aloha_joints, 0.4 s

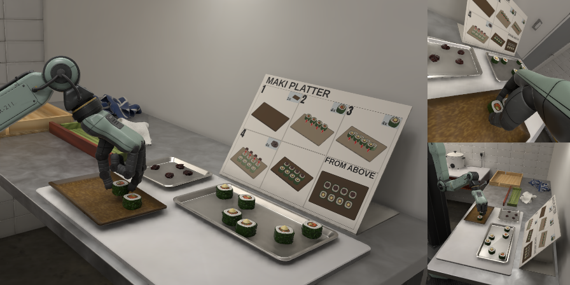R joints -3 -1 122 -16 -89 22, 508 -12 59, -1 0 -100, 92 -40 -1, 18, tips 20 28 149, 20 79 150, 8 52 83, -13 50 73. Torso joints 683. Base. Camera 352 -1022 473, 32 90 -29, 95 -32 7
[-0.057, -0.022, 2.133, -0.275, -1.554, 0.389, 0.16, 0.020, 0.028, 0.149, 0.020, 0.079, 0.150, 0.008, 0.052, 0.083, -0.013, 0.050, 0.073, 0.683, 0.000, 0.000, 0.000]

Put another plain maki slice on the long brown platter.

[-0.058, -0.038, 2.107, -0.276, -1.510, 0.403, 0.18, 0.020, 0.026, 0.149, 0.020, 0.080, 0.150, 0.008, 0.052, 0.083, -0.013, 0.050, 0.073, 0.683, 0.000, 0.000, 0.000]
